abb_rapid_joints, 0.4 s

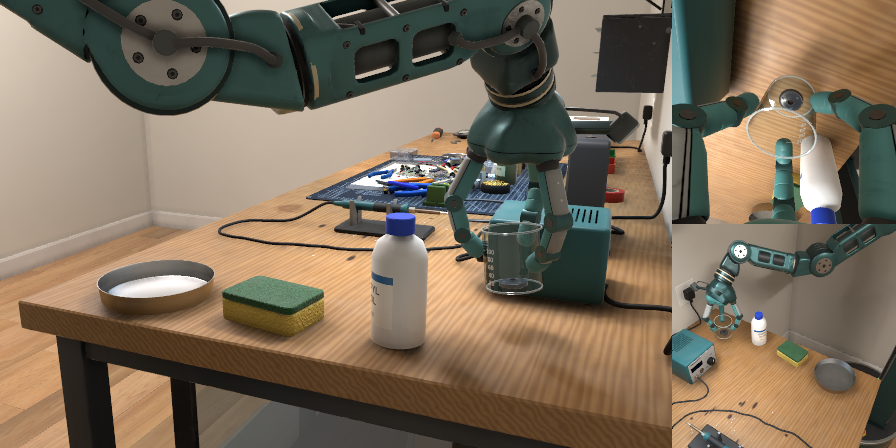R joints -41 47 58 28 -68 145, 495 446 89, -2 11 -99, -25 -96 -10, 53, tips 0 -35 152, 31 18 152, -30 17 152. Torso joints 605. Camera 574 -190 270, -38 89 -25, 92 39 0
MoveAbsJ [-41.2,46.6,57.8,27.9,-67.7,144.9], vmax, fine, tool0;
g_MoveTo 53.2;
Set_thumb [0.0,-34.5,152.1];
Set_index [31.0,17.9,152.1];
Set_middle [-29.8,17.2,151.8];
Set_torso [605.0];

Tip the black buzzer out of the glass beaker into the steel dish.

MoveAbsJ [-54.4,38.7,80.9,12.6,-78.0,146.6], vmax, fine, tool0;
g_MoveTo 38.7;
Set_thumb [0.0,-21.4,148.1];
Set_index [15.6,8.8,146.5];
Set_middle [-14.5,8.6,146.3];
